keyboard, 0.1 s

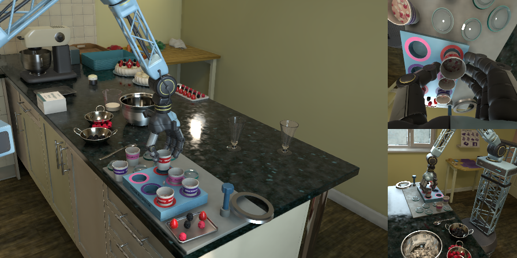R -80 655 1234, 3 100 2, 68 -4 73, 52, tips 0 -38 176, 30 34 178, 0 38 178, -30 34 178. Camera 782, 2 41 91, 100 -5 0

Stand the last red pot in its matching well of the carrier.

> f1 x16 thumb 0 1 0
